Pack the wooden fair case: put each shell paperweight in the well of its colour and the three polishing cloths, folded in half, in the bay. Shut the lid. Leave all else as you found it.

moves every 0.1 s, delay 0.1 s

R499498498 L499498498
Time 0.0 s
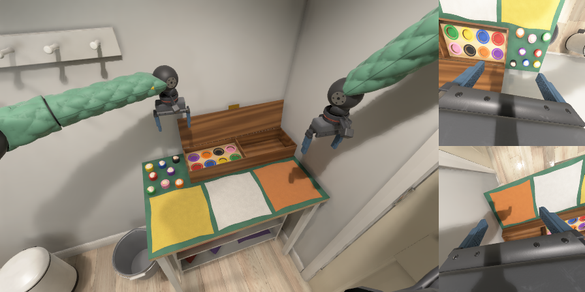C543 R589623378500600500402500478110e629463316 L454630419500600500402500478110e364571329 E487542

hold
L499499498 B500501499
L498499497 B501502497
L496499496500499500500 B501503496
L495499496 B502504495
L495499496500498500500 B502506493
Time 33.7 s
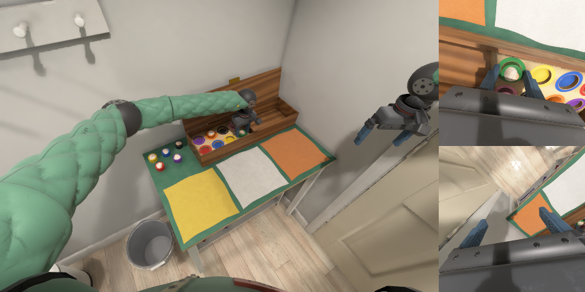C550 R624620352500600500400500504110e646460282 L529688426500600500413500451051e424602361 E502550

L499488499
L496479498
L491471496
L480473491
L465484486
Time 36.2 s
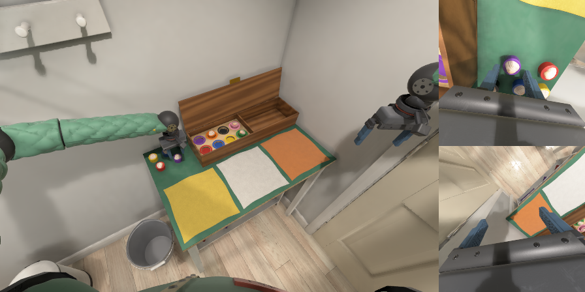C550 R624620352500600500400500504110e648461282 L449696397500600500413499451051e352598328 E502550

L499511499
L499504499
hold
hold
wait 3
L500499500
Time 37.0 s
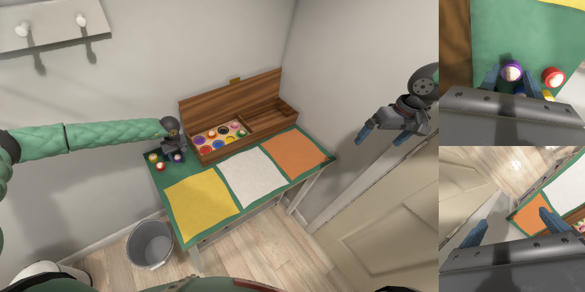C550 R624620352500600500400500504110e648461282 L449700397500600500413500451051e352599328 E502550

hold
L500498499
hold
hold
L500499499500500499484
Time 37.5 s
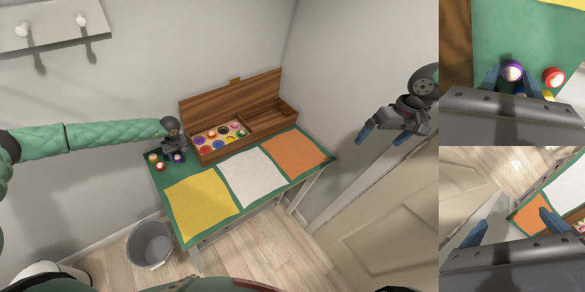C550 R624620352500600500400500504110e648461282 L449699397500600500413500451051e353599329 E502550

hold
L499499499
hold
L499498499
L499491499
L499482499
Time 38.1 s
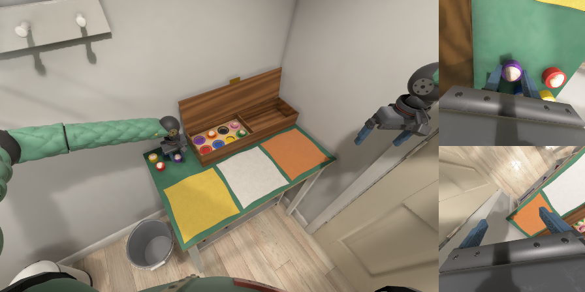C550 R624620352500600500400500504110e648461282 L449699397500600500413500451041e352599328 E502550

L500470499
L500460499
L502452501
L506451505e503480511
L519462515
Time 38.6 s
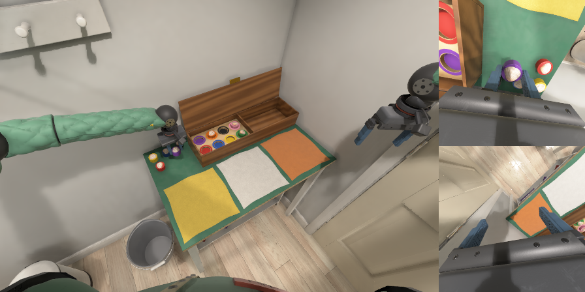C550 R625620352500600500400500504110e648461283 L450680397501600500413501451041e349589329 E502550

L532478524
L540490529
L541496531
L536503527
L529508521501500500500
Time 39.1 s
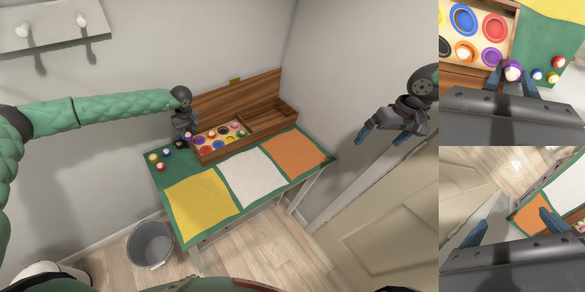C550 R624621352500600500400500504110e647461283 L468672411500600499413500451041e367591344 E502550

L517516512
L508522505
L502523501
L499518500
L499509499
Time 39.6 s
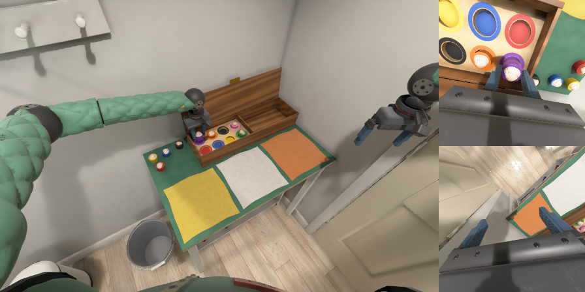C550 R624621352500600500400500504110e647461282 L476683417500600500413500451041e375596346 E502550

L500502499
hold
hold
hold
hold
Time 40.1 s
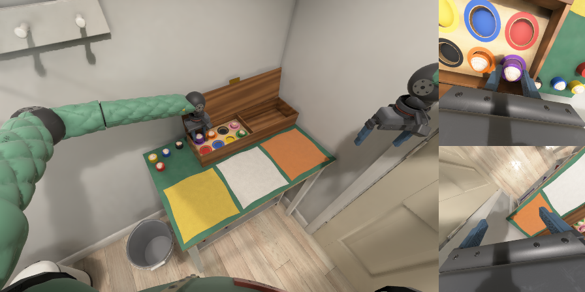C550 R624621352500600500400500504110e647461282 L476684417500600500413500451041e375597346 E502550

hold
L498500499
L497501499
L498504499
L499506499
L499505499
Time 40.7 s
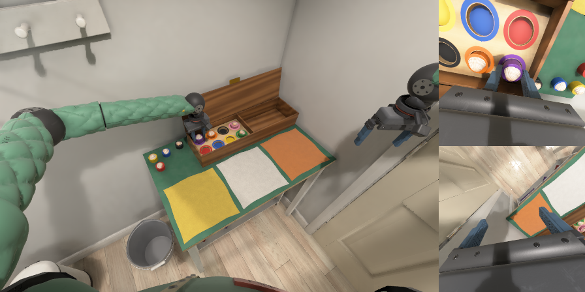C550 R624621352500600500400500504110e647461282 L475687417500600500413500451041e375598346 E502550

L499503499
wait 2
L499498499
hold
L499499499500500500510
hold
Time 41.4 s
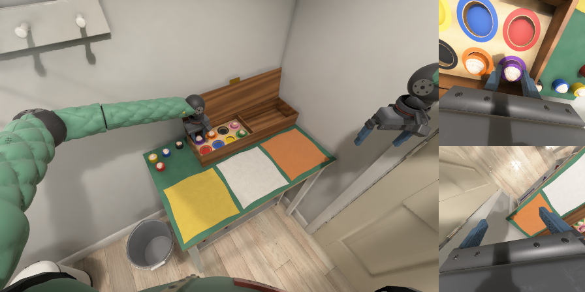C550 R624621352500600500400500504110e647461282 L475688417500600500413500451041e375598346 E502550

hold
hold
L499497499
L499491499
L498483498
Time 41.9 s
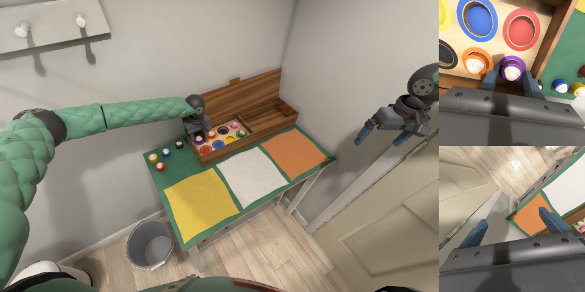C550 R624621352500600500400500504110e647461282 L475687417500600500413500451051e375598346 E502550

L494475495
L487471490
L473478481
L462489473
L456498469
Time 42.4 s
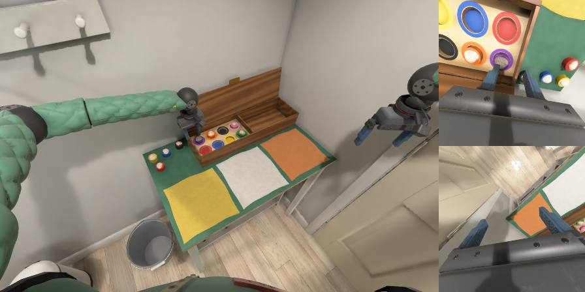C550 R624621352500600500400500504110e647461282 L465676409500600500413500451051e362592340 E502550

L456499469
L457499468
L459500469
L458501469
L460502471
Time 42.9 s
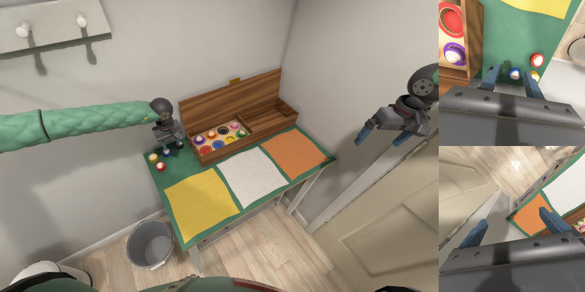C550 R625621352500600500400500504110e648461283 L442677393500600500413500451051e342588322 E502550

L466509476
L474518481e488500485
L485526488
L493529495
L498531498
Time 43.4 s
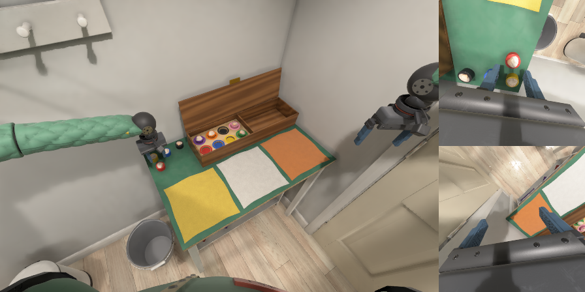C550 R625620353500600500400500504110e648461283 L430688385500600500413500451051e335589314 E502550

L500531498
L501524499
L500517498
L499508499
hold
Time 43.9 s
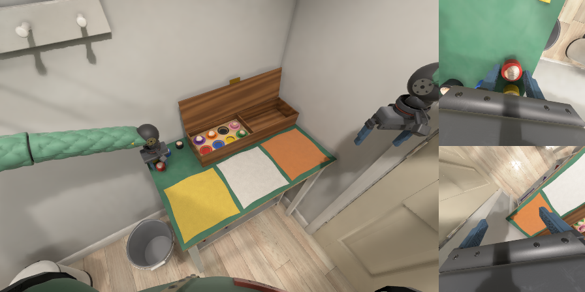C550 R625620352500600500400500504110e648461283 L430700385500600500413500451051e337594314 E502550

hold
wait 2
L500499499500500500485
hold
hold
L500498499
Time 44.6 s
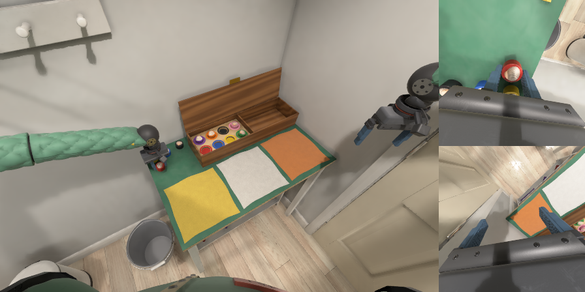C550 R625620352500600500400500504110e648461283 L430700385500600500413500451041e337594314 E502550

L500497499
L500492499500500500494
L500484499
L500474500
L500465500
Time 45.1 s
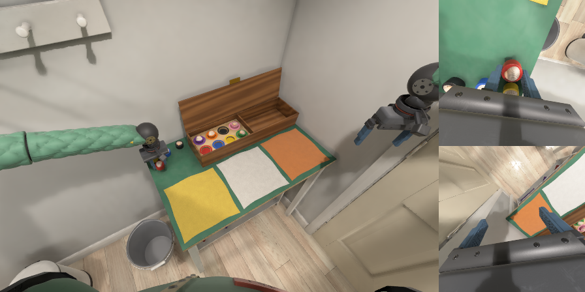C550 R625620352500600500400500504110e648461283 L430694385500600500413500451041e336592314 E502550

L501457499
L504454500e497482505
L515460504
L529469508
L540482512
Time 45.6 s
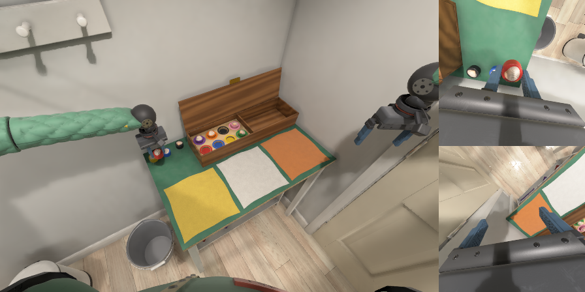C550 R625620353500600500400500504110e648461283 L437673387500600500413500451041e336584318 E502550

L545493514
L547499514
L546499513
L546498512
L545498512e540508531
